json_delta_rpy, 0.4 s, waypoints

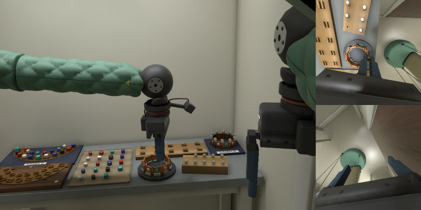R 354 -412 1018, 0 0 -100, 0 -100 0, 110. L 660 -130 893, 0 0 -100, -99 -11 0, 8. Base. Camera -13 -324 1256, 92 26 -30, 26 -96 -6

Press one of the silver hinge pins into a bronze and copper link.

{"left": {"position": {"x": -0.6, "y": 0.0, "z": -20.1}, "rotation": {"roll": 0.0, "pitch": -0.1, "yaw": 0.0}, "grip": 0.00}, "base": {"forward": 0.1, "left": 0.0, "turn_left": 0.0}}
